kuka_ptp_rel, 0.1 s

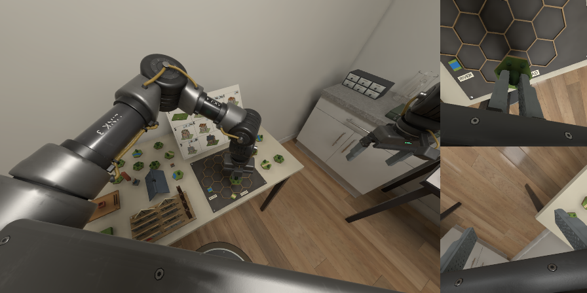R joints -41 133 32 111 -63 22 143, 470 -425 278, 0 0 -100, 0 100 0, 110. L joints 97 -5 -116 98 -63 3 13, 439 -11 102, -1 1 -100, 2 -100 -1, 14. Torso joints 775. Base. Head 9 50. Camera 127 11 667, 63 10 -77, 16 -99 0

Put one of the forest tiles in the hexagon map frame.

R: PTP_REL {A1 -0.02, A2 -0.02, A3 -0.03, A4 -0.06, A5 0.01, A6 0.01, A7 -0.07}
L: PTP_REL {A1 -1.27, A2 -0.61, A3 -0.53, A4 -1.27, A5 0.19, A6 -0.86, A7 0.54}
L: GRIP(0.0)
